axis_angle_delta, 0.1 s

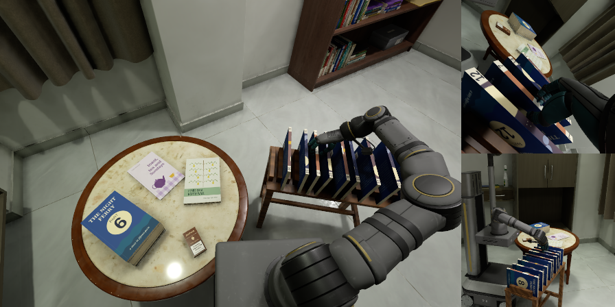R 479 -183 598, 2 10 -99, 21 97 10, 18, tips 13 25 105, 20 55 106, 6 55 106. Base. Camera 13 154 1235, 60 -3 -80, -5 -100 0

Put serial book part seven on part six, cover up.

position: 0.0 -0.1 0.0; gripper: 1.8; thumb: 0.0 0.0 0.1; index: 0.0 -0.3 0.0; middle: 0.0 -0.2 0.0
